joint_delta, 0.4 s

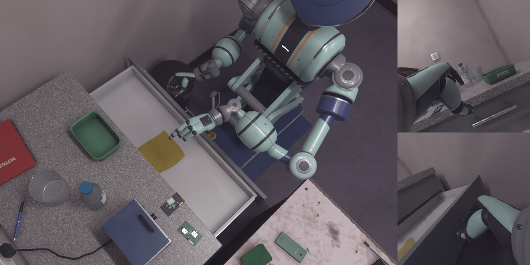R joints -32 12 -7 123 -50 -43 137, 405 -290 42, 85 23 -48, 26 -97 0, 9, tips 15 29 124, 15 63 125, 6 44 74, -10 40 66. L joints 67 23 -79 114 -11 -76 89, 608 -36 314, 69 -25 -68, -71 0 -71, 40, tips 15 -9 125, 15 -84 126, 6 -44 74, -10 -40 66. Torso joints 218. Camera 945 279 1438, -33 -22 -92, -73 67 10

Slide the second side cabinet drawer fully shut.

R568507490462534479475501t500500500i500501501m500500500r500500500 L499500500498499502501501t500500500i500500500m500500500r500500499 T501
